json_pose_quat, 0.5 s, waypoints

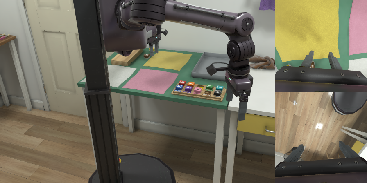R 386 -478 265, 0 0 -100, 0 100 0, 110. L 222 531 68, 0 0 -100, -64 -77 0, 46. Base. Camera 32 -1375 862, 3 87 -49, 99 -7 -7
{"right": {"position": [0.386, -0.478, 0.265], "rotation": [0.001, 0.000, -1.000, -0.001], "gripper": 0.110}, "left": {"position": [0.222, 0.531, 0.068], "rotation": [0.000, 0.941, -0.338, 0.000], "gripper": 0.046}, "base": [0.000, 0.000, 0.000]}

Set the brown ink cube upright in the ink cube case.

{"right": {"rotation": [0.001, 0.000, -1.000, 0.000]}, "left": {"position": [0.180, 0.614, 0.062], "rotation": [-0.002, 0.973, -0.232, 0.000]}}
